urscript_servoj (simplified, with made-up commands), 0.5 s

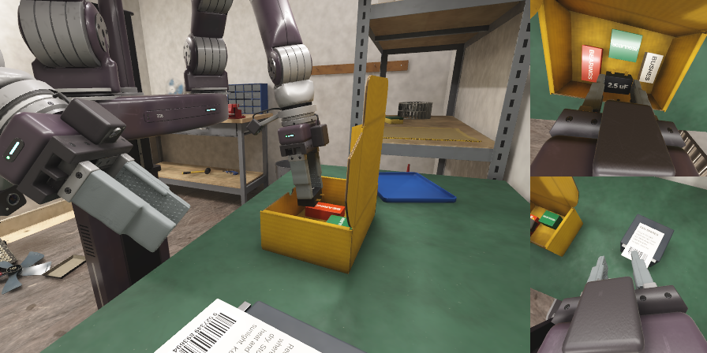R joints 51 32 21 123 -75 -49 -6, 396 -348 1015, 71 28 -65, 46 -88 12, 44. L joints -32 28 42 81 -16 20 44, 438 -27 947, 19 0 -98, -6 -100 -1, 47. Torso joints 805. Base. Camera 582 -517 1126, -42 86 -29, 90 43 -2
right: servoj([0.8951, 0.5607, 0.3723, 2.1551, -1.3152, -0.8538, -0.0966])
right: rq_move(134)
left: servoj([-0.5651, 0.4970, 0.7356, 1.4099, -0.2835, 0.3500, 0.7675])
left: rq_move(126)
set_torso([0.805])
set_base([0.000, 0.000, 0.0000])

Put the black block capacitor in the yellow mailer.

right: servoj([0.8962, 0.5609, 0.3723, 2.1552, -1.3169, -0.8547, -0.0967])
left: servoj([-0.5719, 0.6234, 0.7980, 1.3044, -0.3792, 0.2629, 0.8672])
left: rq_move(86)
set_base([0.000, 0.000, -0.0001])
